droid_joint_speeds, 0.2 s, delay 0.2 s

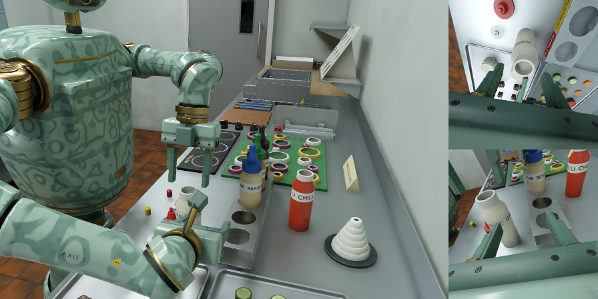R joints 86 62 -104 80 -33 78 -131, 488 -249 999, 0 95 -30, 100 0 -1, 72. L joints 98 -15 -84 66 123 -102 22, 431 -185 1057, -1 -20 -98, 100 -1 -1, 63. Torso joints 341. Base. Camera 648 -761 1387, -22 89 -39, 97 25 2

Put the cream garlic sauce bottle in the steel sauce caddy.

[0.00, 0.00, 0.00, 0.00, 0.00, 0.00, 0.00, 0.34, -0.07, -0.02, -0.03, -0.03, -0.08, 0.05, -0.04, 0.43, 0.000, 0.000, 0.000, 0.00]
